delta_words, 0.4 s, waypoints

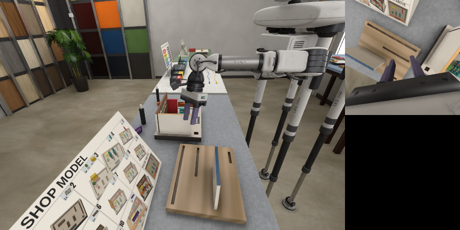R 52 347 572, -17 97 -18, -51 7 86, 40. Base. Camera 549, -2 49 87, 100 5 0

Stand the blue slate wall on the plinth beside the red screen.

R right 45 down 2 near 95 tipnear 1 ccw 29 tipleft 3 B500500500
